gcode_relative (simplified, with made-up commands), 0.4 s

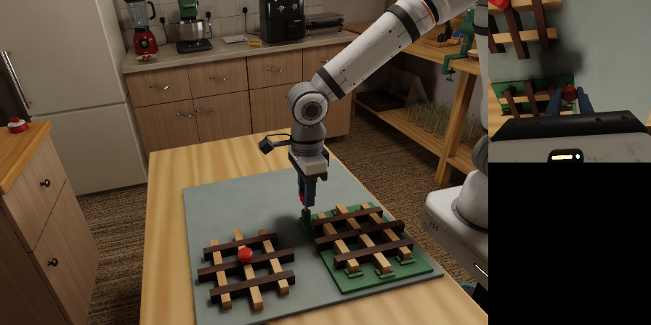R 514 -66 89, 0 0 -100, 0 -100 0, 29. Base. Camera 744 516 554, -14 -85 -51, -97 21 -9

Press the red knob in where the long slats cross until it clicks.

G91 G1 X-39.3 Y47.8 Z25.0 A0.0 B0.0 C0.0 S0.0
